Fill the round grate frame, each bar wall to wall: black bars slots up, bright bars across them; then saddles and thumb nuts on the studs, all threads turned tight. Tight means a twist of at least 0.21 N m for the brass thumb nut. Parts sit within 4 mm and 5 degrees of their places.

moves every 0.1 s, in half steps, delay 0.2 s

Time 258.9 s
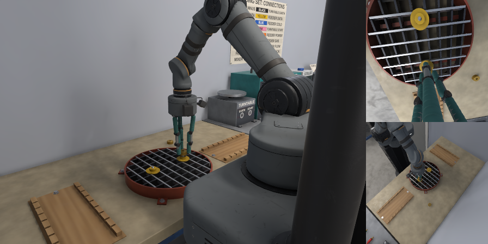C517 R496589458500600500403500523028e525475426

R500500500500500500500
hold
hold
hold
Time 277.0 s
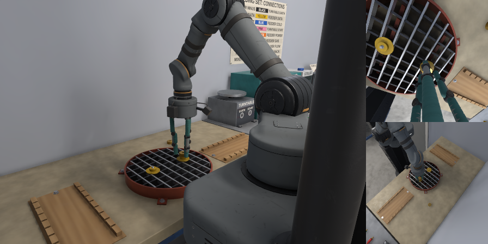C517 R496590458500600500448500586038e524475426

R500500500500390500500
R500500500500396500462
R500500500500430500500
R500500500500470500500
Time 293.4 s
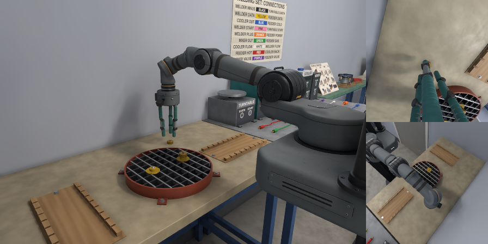C517 R481594518500600500593500536041e520511476

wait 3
R500514500
R503526501
R504530500
R504528500502500499500
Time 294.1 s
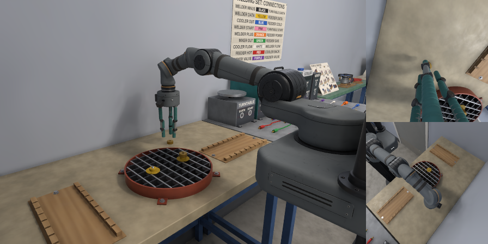C517 R481596518500600500593500536041e520512476

R502524499
R500518500
R500512500
hold
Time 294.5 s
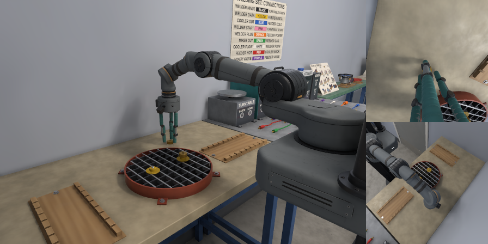C517 R481601518500600500593499536041e520514476

R500500500
R500500500500500500460
hold
hold
hold
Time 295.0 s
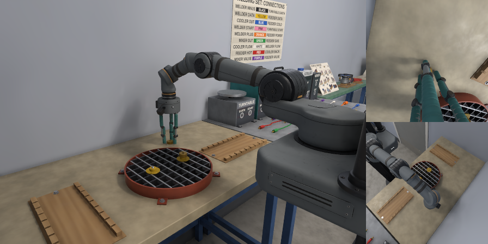C517 R481602518500600500593500536041e520515476

hold
hold
hold
hold
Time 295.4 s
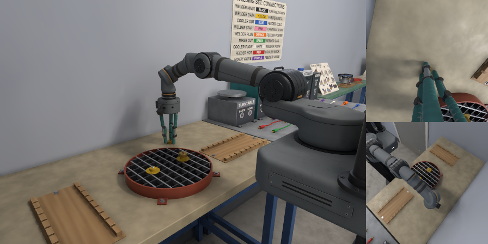C517 R481603518500600500593499536028e520515476

hold
hold
R500474500
R500448500
R500428491500494500500
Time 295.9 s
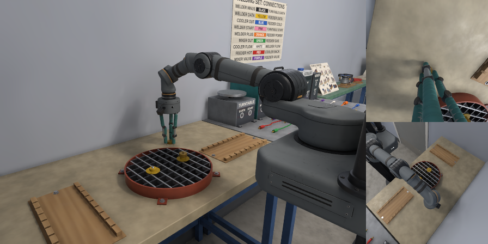C517 R481603518500600500593499536028e520515476

R498424481500484500500
R494446459500456500500e511448477
R493476437497426499500
R492494426497412499500
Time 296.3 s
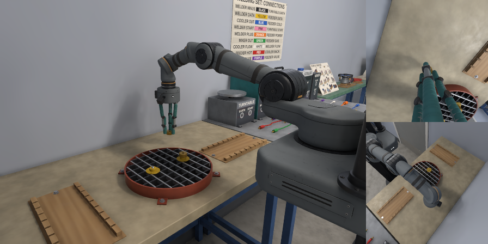C517 R481588517500600501591500541028e521505474

R490498423497410499500
R489500419499408498500
R490498421500410500500
R491498420498410501500
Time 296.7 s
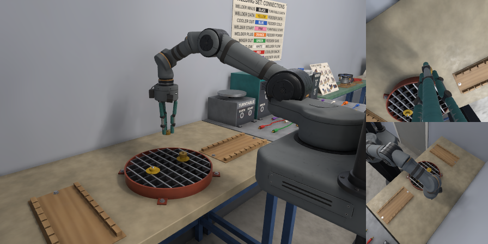C517 R479585501500600501549500587028e524495466

R491500420497410499500
R490500423499410498500
R490500421499410498500
R490500421497410499500
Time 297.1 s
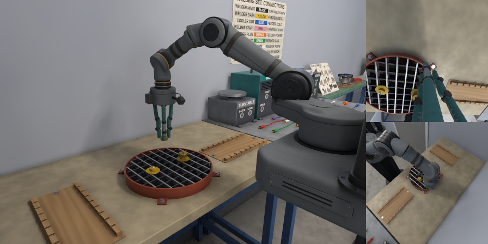C517 R477585484499600501481499598028e524488457

R490498421497410499500e496490462
R490498421499410498500e498492459
R490500421500410500500
R490500421498410501500
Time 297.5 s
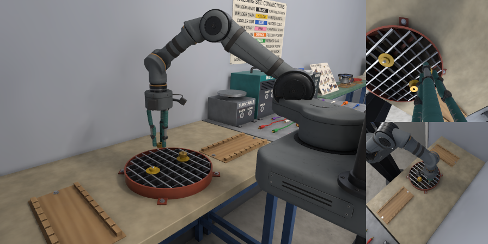C517 R475585466500600500422500563028e523484448

R490500421497410499500
R490500423499414498500
R492502426500420500500
R494506445500438500500
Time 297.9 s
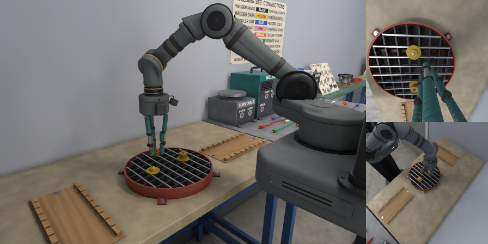C517 R472585448500600500400500498028e522482438

R496510467498458501500
R498508486497478499500
hold
hold
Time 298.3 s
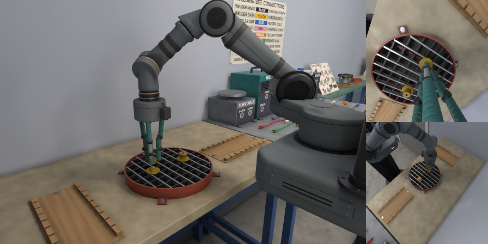C517 R471587436500600500413500452028e520481432

hold
hold
hold
hold
